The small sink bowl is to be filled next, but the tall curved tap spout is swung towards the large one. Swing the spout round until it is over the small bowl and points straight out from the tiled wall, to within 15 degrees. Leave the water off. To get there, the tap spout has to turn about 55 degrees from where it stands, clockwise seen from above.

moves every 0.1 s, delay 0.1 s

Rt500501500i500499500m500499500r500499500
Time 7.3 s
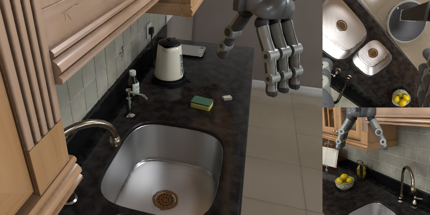C532 R548570405500600500549500413152t500408676i530590678m500590678r470590678e594506318

R498501501500500501500t500509500i500491500m500491500r500491500
R496502502500500502500t500512500i500488500m500488500r500488500
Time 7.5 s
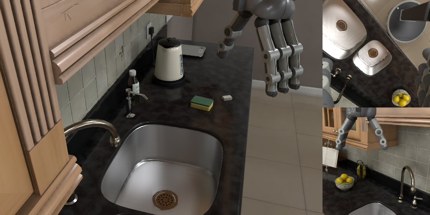C532 R548570405500600500549500413152t500409676i530589678m500589678r470589678e594506318

R491505505499500504500t500511499i500489499m500489499r500489499
R485508508499500507500t500508499i500490499m500490499r500490499
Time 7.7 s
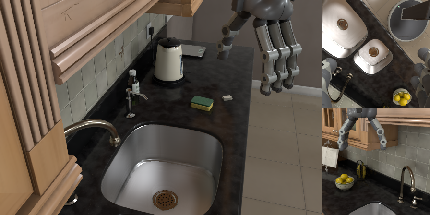C532 R547571406498600500549501413139t500418677i530579679m500579679r470579679e594506318

R478512511499500510500t500507500i500489500m500489500r500489500
R473516514499500512500t500506500i500488500m500488500r500488500
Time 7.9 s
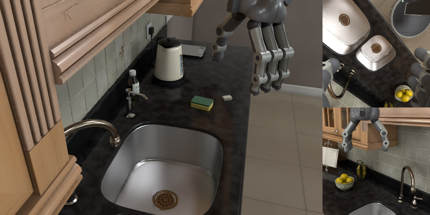C532 R543573408492600499549503413128t500422676i530573678m500573678r470573678e593506320

R471518516499500512500t500507500i500488500m500488500r500488500
R470518516499500512500t500507499i500488500m500488500r500488500
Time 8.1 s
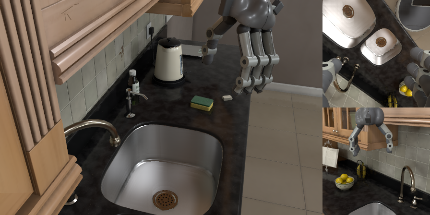C532 R536577411483599498548506413117t500426676i530566678m500566678r470566678e591507322

R470518516499500512500t500508499i500488500m500488500r500488500
R471518516500500511500t500509499i500495500m500495500r500495500
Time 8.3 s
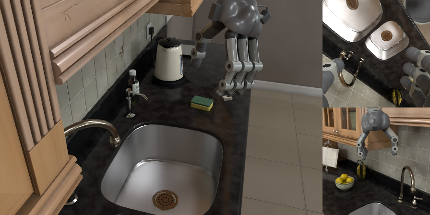C532 R530581415475597497548509413105t500430676i530558678m500558678r470558678e588508326

R471519516500501511500t500510500i500495500m500495500r500495500
R471520515500501511500t500511500i500496500m500496500r500496500
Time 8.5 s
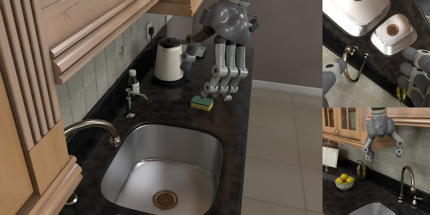C532 R523585419468595496547513413096t500435676i530554678m500554678r470554678e585509330

R471520515500500510500t500511500
R471520515499500510500t500506500i500496500m500496500r500496500
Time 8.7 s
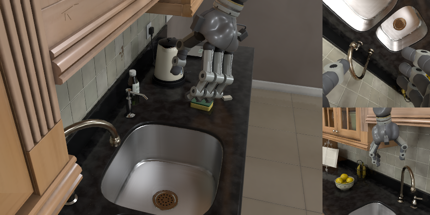C532 R517589422461592496545516412088t500441676i530552678m500552678r470552678e583511333

R470521515499500511500t500501500i500499500m500499500r500499500
R470522514500500511500t500504500i500498500m500498500r500498500
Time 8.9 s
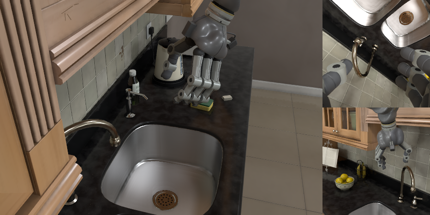C532 R510594425454589495544518412082t500445676i530550678m500550678r470550678e580513338

R471521513500500510500t500503500i500501500m500501500r500501500e493511520
R472521513500500510500
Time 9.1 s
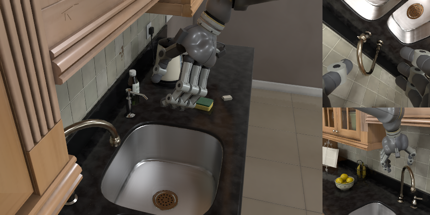C532 R504599429448585495543521412081t500446676i530550678m500550678r470550678e577515342

R471522512500501510500i500501500m500501500r500501500
R470523511499501510500
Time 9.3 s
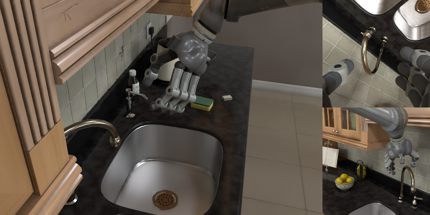C532 R498603432442581494541523412080t500447676i530550678m500550678r470550678e576518347

R470524509499500511500
R472524508500500511500
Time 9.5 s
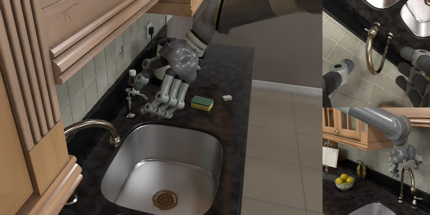C532 R491608434436577494539525411080t500447676i530550678m500550678r470550678e573521352

R476520505500500510500
R480517502500500508500
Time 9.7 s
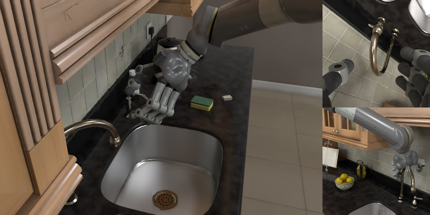C532 R485613436431572493537528411080t500447676i530550678m500550678r470550678e571525356

R485512500500501506500
R491508499500501505500
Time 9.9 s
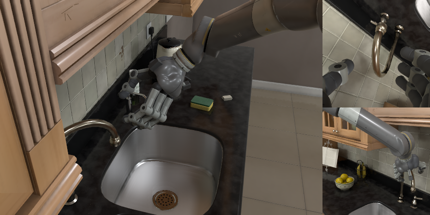C532 R481617436427568493536530411080t500447676i530550678m500550678r470550678e570528359

R496504499500500503500
hold
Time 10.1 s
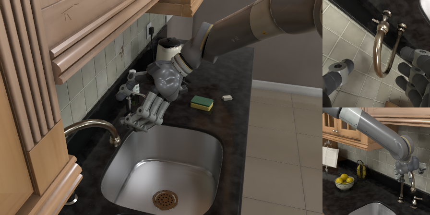C532 R479618436425566494534531411080t500447676i530550678m500550678r470550678e570529361

hold
R498501499t500505500i500495500m500495500r500495500
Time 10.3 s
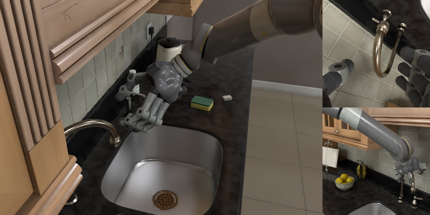C532 R479618436425565493534531411080t500447676i530550678m500550678r470550678e570529361

R496502499t500512500i500488500m500488500r500488500
R493505499t500512500i500488500m500488500r500488500
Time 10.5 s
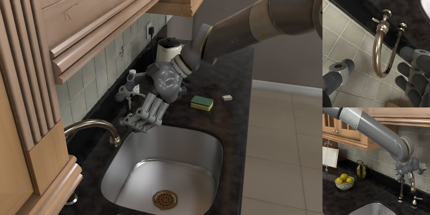C532 R478619436425565493534531411075t500449676i530548678m500548678r470548678e570529361

R491508499t500512500i500488500m500488500r500488500
R490509498t500512500i500488500m500488500r500488500
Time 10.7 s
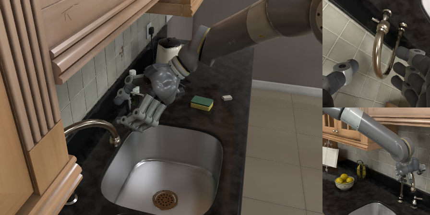C532 R477620436425565493534531411059t500457676i530540678m500540678r470540678e569530362

R489509498t500512500i500488500m500488500r500488500
R489509499t500512500i500488500m500488500r500488500
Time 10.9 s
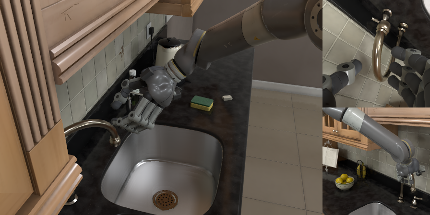C532 R474622435425565493535531411046t500464676i530532678m500532678r470532678e567531362

R489509499t500512500i500488500m500488500r500488500
R490509499t500503500i500498500m500498500r500498500
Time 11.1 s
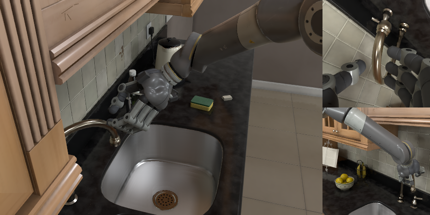C532 R472624435425565493534531411032t500471676i530525678m500525678r470525678e566532363

R491509498t500511496i500494498m500494498r500494498
R492507498t500503500i500499500m500499500r500499500
